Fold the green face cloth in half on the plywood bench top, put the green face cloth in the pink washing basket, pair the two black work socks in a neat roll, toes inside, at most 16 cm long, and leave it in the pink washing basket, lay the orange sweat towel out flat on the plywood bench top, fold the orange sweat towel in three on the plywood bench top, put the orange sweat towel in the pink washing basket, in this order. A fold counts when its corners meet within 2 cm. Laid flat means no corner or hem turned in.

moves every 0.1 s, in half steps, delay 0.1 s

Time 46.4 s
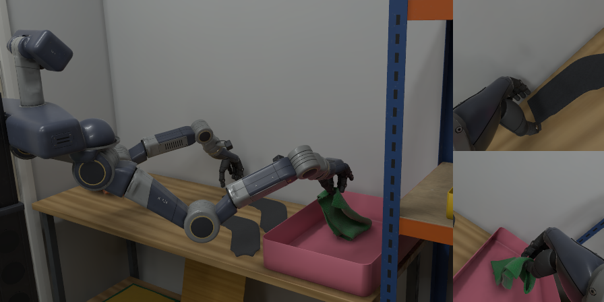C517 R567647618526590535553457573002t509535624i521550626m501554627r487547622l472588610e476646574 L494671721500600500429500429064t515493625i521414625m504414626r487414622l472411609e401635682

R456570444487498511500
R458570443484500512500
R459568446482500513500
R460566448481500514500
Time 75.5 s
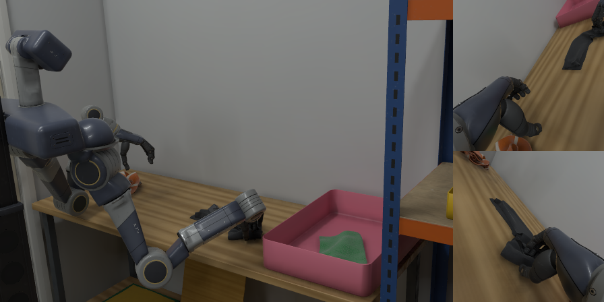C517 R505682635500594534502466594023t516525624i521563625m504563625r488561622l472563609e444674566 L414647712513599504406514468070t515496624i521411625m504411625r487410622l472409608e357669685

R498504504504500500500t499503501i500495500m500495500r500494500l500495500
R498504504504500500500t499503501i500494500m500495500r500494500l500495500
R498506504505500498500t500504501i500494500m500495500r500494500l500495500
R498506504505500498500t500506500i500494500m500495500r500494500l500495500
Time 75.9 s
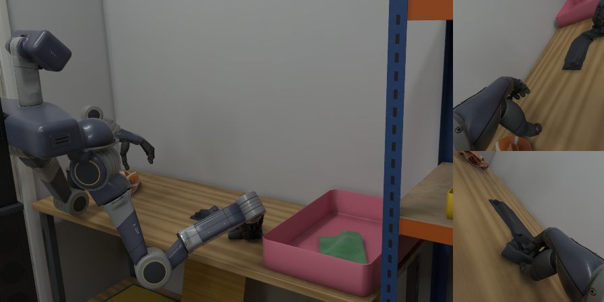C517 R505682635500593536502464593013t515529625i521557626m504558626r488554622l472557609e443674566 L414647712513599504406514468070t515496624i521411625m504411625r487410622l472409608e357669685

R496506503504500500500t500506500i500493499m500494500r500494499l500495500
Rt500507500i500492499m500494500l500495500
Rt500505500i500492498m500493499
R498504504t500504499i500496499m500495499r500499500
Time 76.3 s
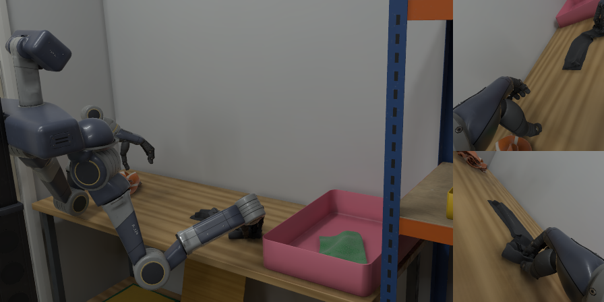C517 R505682636501592539502461592006t515532625i521554627m504553627r488547621l472551609e442674567 L414647712513599504406514468070t515496624i521411625m504411625r487410622l472409608e357669685

R498488508487498502500t501519494i499488496m501493497l501499500
R498472512474498502500t503534486i498481492m501490494
R499460518469498499500t505543479i497476489m501487493
R497460521467496498500
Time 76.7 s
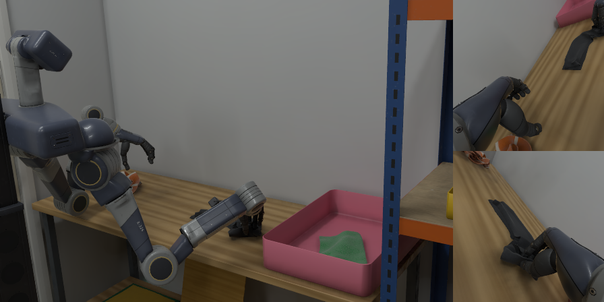C517 R505679637499596527501473596003t515533625i521551626m504551626r488547621l473549609e447672567 L414647712513599504406514468070t515496624i521411625m504411625r487410622l472409608e357669685

R497468521470488497500i498477489
R496478523472482496500t506542478i497476488m504487493
R495484525474480497500
R494486527474478497500
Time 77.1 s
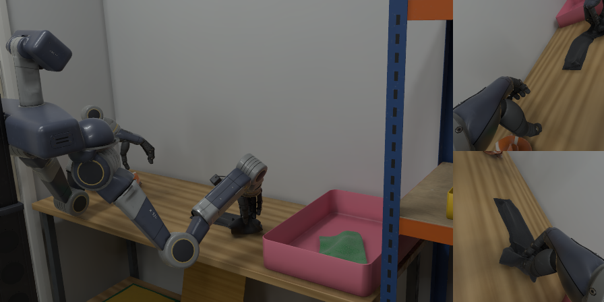C517 R505673642500600504491496599002t515533625i521550626m501550626r488547621l473549609e460664570 L414647712513599504406514468070t515496624i521411625m504411625r487410622l472409608e357669685

R494488527474478497500
R493492526475478495500t505543478
R491496525474480493500
R489500524474480490500
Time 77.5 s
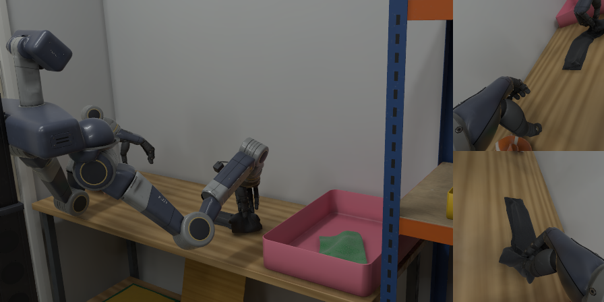C517 R504672647504599485475516596002t516533625i522550626m502550626r488547621l473549609e470654577 L414647712513599504406514468070t515496624i521411625m504411625r487410622l472409608e357669685

R485504524475480488500
R485508524475482488500
R484510521475482488500
R485510519475480488500
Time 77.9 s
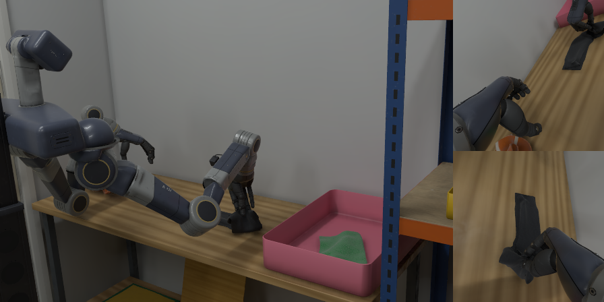C517 R502673651515593467464537586002t516533625i522550626m502549626r488547621l473549609e474647585 L414647712513599504406514468070t515496624i521411625m504411625r487410622l472409608e357669685

R484512521475482488500
R484518521475488488500
R483524523473494487500e499476543
R484528521474498486500
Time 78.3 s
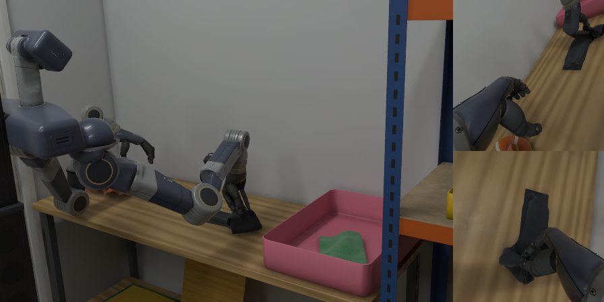C517 R499676655527583451459556572001t516533625i522550626m502549625r488547621l473549609e475642594 L414647712513599504406514468070t515496624i521411625m504411625r487410622l472409608e357669685

R491518511485500490500
hold
hold
R499498497
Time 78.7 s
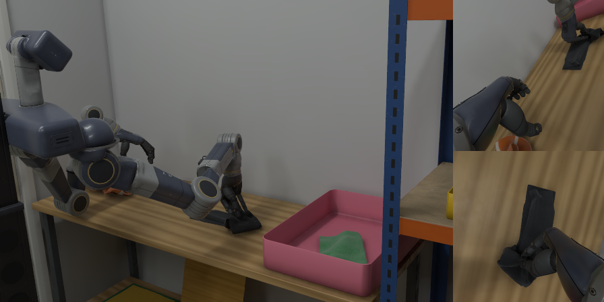C517 R498679657532576444462565566001t516533625i522550626m502549625r488547621l473549609e474640600 L414647712513599504406514468070t515496624i521411625m504411625r487410622l472409608e357669685

hold
hold
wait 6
R498498499514500508500t505542479i497477489
R498496499526500514500t503530488i498489495m502498498r499510502l497508502
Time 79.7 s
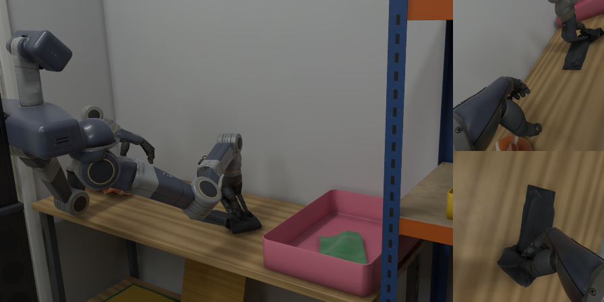C517 R498679658531577445462564567001t515533625i522550626m502549626r488547621l473549609e474640599 L414647712513599504406514468070t515496624i521411625m504411625r487410622l472409608e357669685

R498496499532500520500t500499499i500519503m500520502r498526503l497524503
R496496503532500520500t500471500i500536501m501538501r499540501l498537500
R496496503533500518500t500462499i500539498m501538499r500535498l502533497
R496496503533500518500t500467499m502524498r502522497l502521496
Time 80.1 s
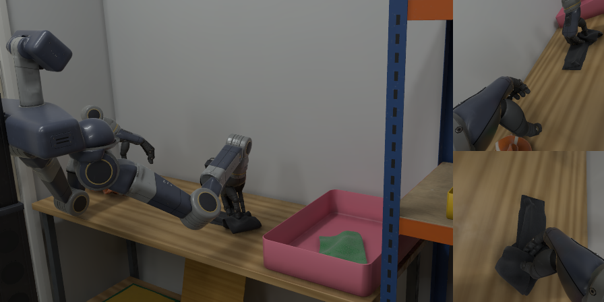C517 R497679659519592465454540579037t515523626i521574628m502575628r486577624l469578612e473645593 L414647712513599504406514468070t515496624i521411625m504411625r487410622l472409608e357669685

R496496503532500520500t500487498i500512498m502510498l502511497
R496494503531500519500
R496494503532500517500t500501500r500501500l501502499
R496492503533500518500i500499500r500501500
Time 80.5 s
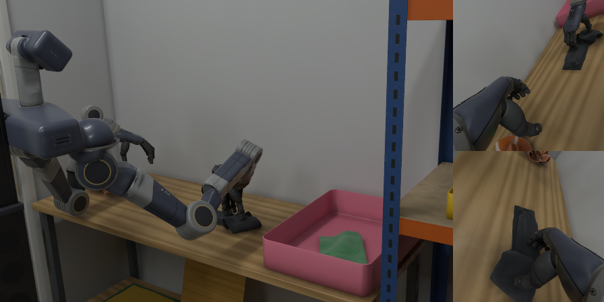C517 R496678661506599489450512586077t515501624i521593625m504592625r488592622l472593608e471651587 L414647712513599504406514468070t515496624i521411625m504411625r487410622l472409608e357669685

R496492503532500517500
R496488503528500515500
R497474501519504511500
R500458496512510507500
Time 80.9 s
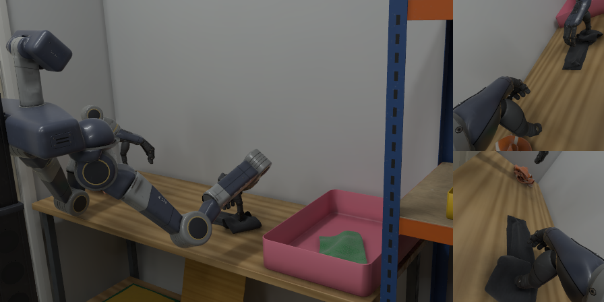C517 R495676662494599511451487586076t515501624i521592625m504592625r488593622l473592608e467656584 L414647712513599504406514468070t515496624i521411625m504411625r487410622l472409608e357669685

R513454477512514507500
R525462459518514510500
R537480445518512510500e497506464
R543498439517510507500
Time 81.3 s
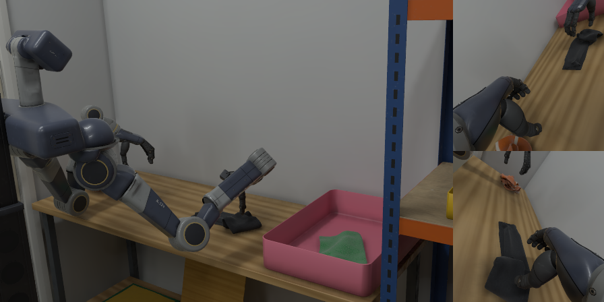C517 R499667657489597523460474588076t515501624i521592625m504592625r488593622l473592608e466658580 L414647712513599504406514468070t515496624i521411625m504411625r487410622l472409608e357669685

R536504447513508505500
R523504462509504505500
R512502482505502503500
R503500495
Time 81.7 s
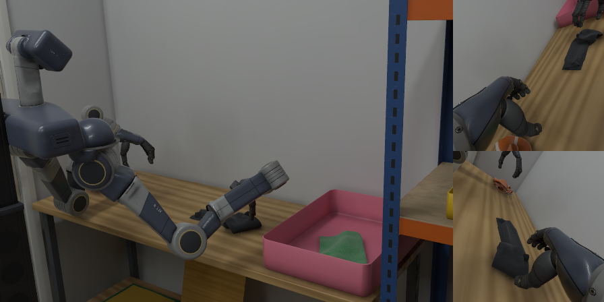C517 R506668647487594533466465587076t515501624i521592625m504592625r488593622l473592608e465659574 L414647712513599504406514468070t515496624i521411625m504411625r487410622l472409608e357669685

hold
R498498499
R498500499t500505500i500496500m500496500r500496500l500495501
R500514500500502500500t500506500i500495500m500495500r500495500l500494501
R499530502500504500500t500506500i500495500m500495500r500495500l500496500
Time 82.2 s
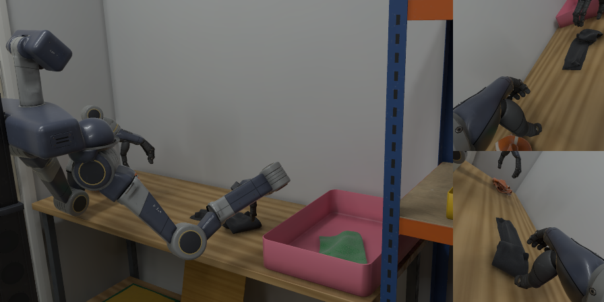C517 R507668647487594533466465587072t515503624i521590625m504590625r488591622l473588610e465659574 L414647712513599504406514468070t515496624i521411625m504411625r487410622l472409608e357669685

R498538504500506500500t500505500i500495500m500495500r500495500l499500499
R499540502t500505500i500495500m500495500r500495500l499503498
R499536502501502498500t500505500i500495500m500495500r500495500l499503498
R499530502t500505500i500495500m500495500r500495500l499508498
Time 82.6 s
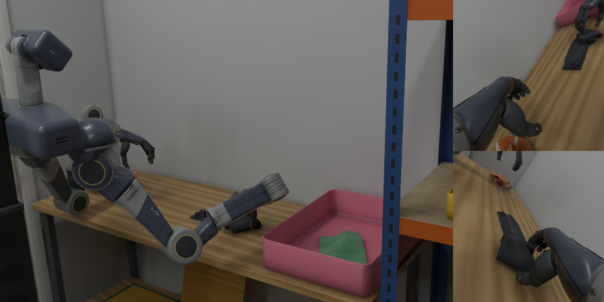C517 R507677648488593533469464588059t515510624i521584625m504584625r488584622l473582611e462662574 L414647712513599504406514468070t515496624i521411625m504411625r487410622l472409608e357669685

R500522500t500505500i500495500m500495500r500495500
R498514499t500504500i500495500m500495500r500495500
R497506501t500504500i500495500m500495500r500495500
R495502504t500504500i500495500m500495500r500495500
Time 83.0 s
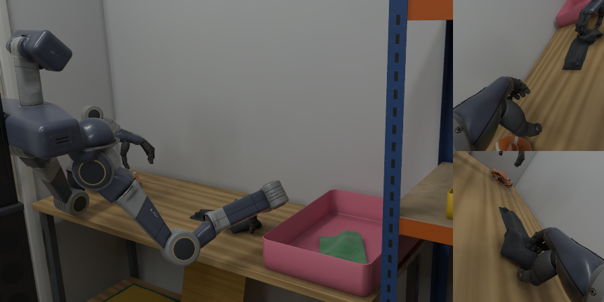C517 R507681648489593534469464588048t515515624i521578625m504578625r488578622l472590609e460663574 L414647712513599504406514468070t515496624i521411625m504411625r487410622l472409608e357669685

R495502504502500501500t500504500i500495500m500495500r500495500
R496502503t500503500i500495500m500495500r500495500
R498502504t500503500i500495500m500495500r500495500
R498502504502500501500t500503500i500495500m500495500r500495500
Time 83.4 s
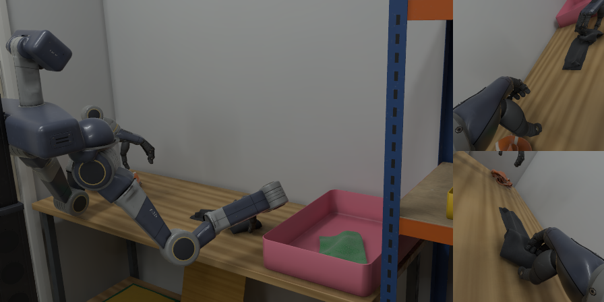C517 R507682649488593534469464588037t515520624i521572625m504572625r488572622l472590609e460664574 L414647712513599504406514468070t515496624i521411625m504411625r487410622l472409608e357669685

R496502503i500495500m500495500r500495500
R496502503t499503500i500495500m500495500r500495500
R495502504503500499500i500495500m500495500r500495500
R495504504t500503501i500495500m500494500r500495500
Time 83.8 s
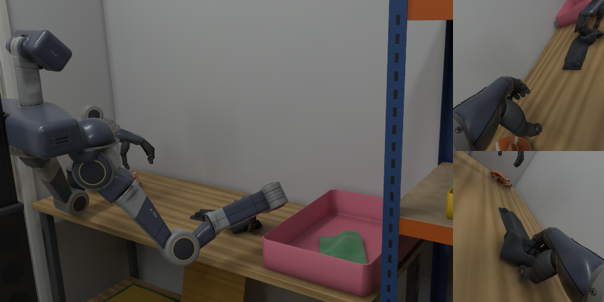C517 R506682649488593535470463588028t515523624i521566625m504566626r488566622l472590609e460664574 L414647712513599504406514468070t515496624i521411625m504411625r487410622l472409608e357669685

R498504504504500502500t500503501i500495500m500494500r500495500
R498504504i500494500m500494500r500495500
R495504504504500502500t500504500i500494500m500494500r500495500
R495504504t500505500i500494500m500494500r500495500
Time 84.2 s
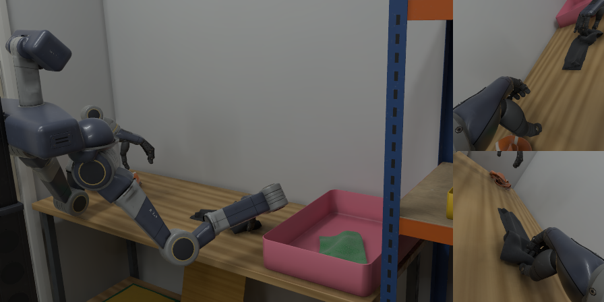C517 R506682650487592537470461587018t515527625i521560626m504560626r488560622l472590609e460664574 L414647712513599504406514468070t515496624i521411625m504411625r487410622l472409608e357669685

R495506504504500500500i500493499m500494499r500495500
R496504503504500500500t500505500i500493499m500493499r500495500
R496504503504500502500t499505500i500493499m500493499r500495500
R496506503t500501499i500493499m500493499r500495500
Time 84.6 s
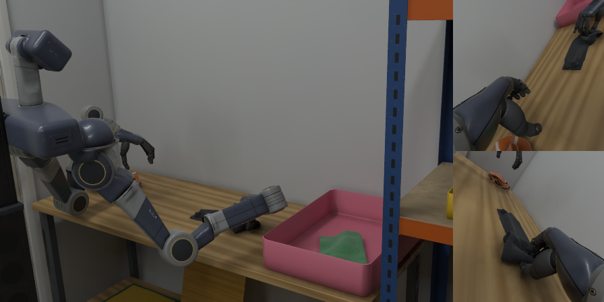C517 R506682651487591539470459586010t515530625i521555626m504555626r488555622l472590609e459664575 L414647712513599504406514468070t515496624i521411625m504411625r487410622l472409608e357669685

R496506503502500501500i500492498m500492498r500494500
R496504503498500499500t500504499i500495499m500497498r500494500
R495488504487500495500t501519495i499491496m500494496
R494470511474498490500t503533488i498484492m501491494l500499500
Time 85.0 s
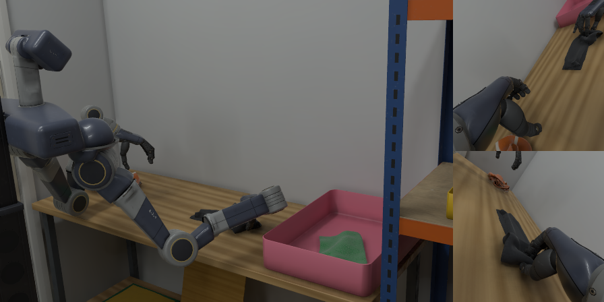C517 R506682651487591538471460587009t515528625i522552626m504552626r488548622l472590609e459664575 L414647712513599504406514468070t515496624i521411625m504411625r487410622l472409608e357669685

R493460517468496487500t504541481i497479489m501489493r500499499
R489462519468494487500m501489494l500498500
R488470521473486487500t504537482l500498501
R488478521475480486500l500497501
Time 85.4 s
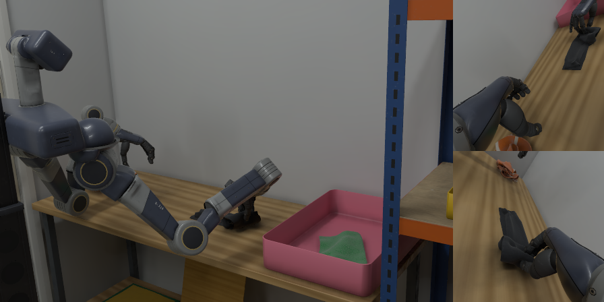C517 R505675654494599516464483592004t516533624i522552626m504552626r488547622l472588609e465659578 L414647712513599504406514468070t515496624i521411625m504411625r487410622l472409608e357669685

R488482521477476487500t504537482m501488494
R487484523477476487500l501500500e532452534
R485488524477476487500i497478490m501487494l500501500e526454535
R483492523475476486500t504538481
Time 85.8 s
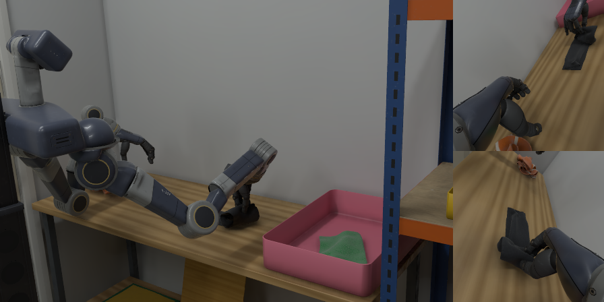C517 R503672659503600498448503585004t517533624i522553626m505552626r488547621l472587610e472649584 L414647712513599504406514468070t515496624i521411625m504411625r487410622l472409608e357669685

R481496522477478483500i497477489l500501500
R478500520481478480500i498476489
R477504517481478480500
R476506514479480479500t503539481
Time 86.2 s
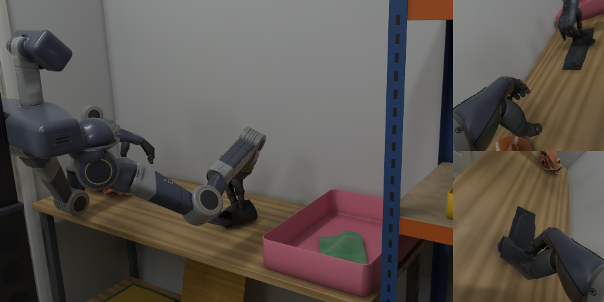C517 R499672663517597483436524573004t517533625i521552626m505551626r488547621l472588610e475642592 L414647712513599504406514468070t515496624i521411625m504411625r487410622l472409608e357669685

R477508513479480479500m500487494
R475510512479478479500
R475512512480480478500
R476516514480484478500
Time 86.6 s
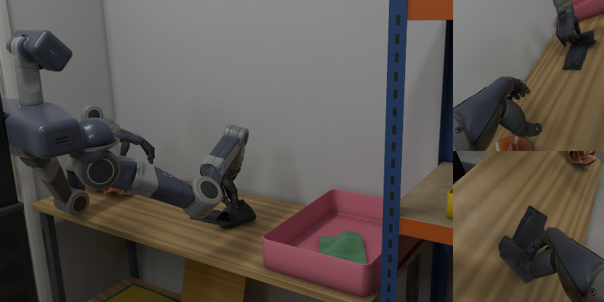C517 R495674665535589472431545557004t518532625i521552626m508550626r488547621l472588610e475639598 L414647712513599504406514468070t515496624i521411625m504411625r487410622l472409608e357669685

R476522514480492475500t502540480i498477489
R477526513482498474500
R484516507489500483500
hold
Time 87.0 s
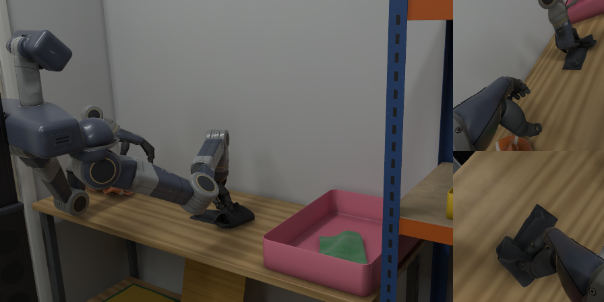C517 R491678668552577463438564545004t518532625i521552626m508550626r488547621l472588610e472639605 L414647712513599504406514468070t515496624i521411625m504411625r487410622l472409608e357669685

hold
R499500497
hold
hold
